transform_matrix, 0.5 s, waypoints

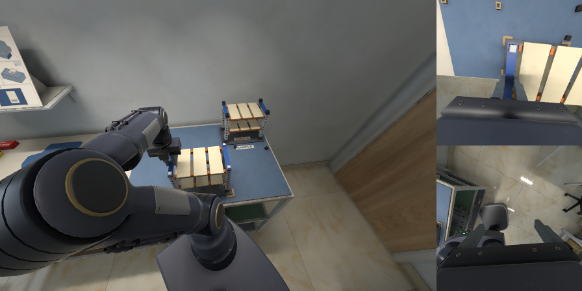R 389 -297 396, 0 0 -100, 0 -100 0, 110. L 70 449 234, 0 1 -100, 87 -50 0, 18. Base. Head 53 49. Camera 18 62 725, 40 53 -75, 80 -61 0
right matrix: 1.000 0.000 -0.001 0.389 0.000 -1.000 0.001 -0.297 -0.001 -0.001 -1.000 0.396; gripper: 0.110
left matrix: 0.496 0.868 0.002 0.070 0.868 -0.496 0.006 0.449 0.006 -0.001 -1.000 0.234; gripper: 0.018
base: 0.000 0.000 0.000
head: 0.921 0.850

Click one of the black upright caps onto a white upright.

right matrix: 1.000 0.000 -0.002 0.389 0.000 -1.000 0.001 -0.296 -0.002 -0.001 -1.000 0.396
left matrix: 0.496 0.868 0.003 0.070 0.868 -0.496 0.005 0.450 0.006 0.000 -1.000 0.246; gripper: 0.031
head: 0.918 0.849
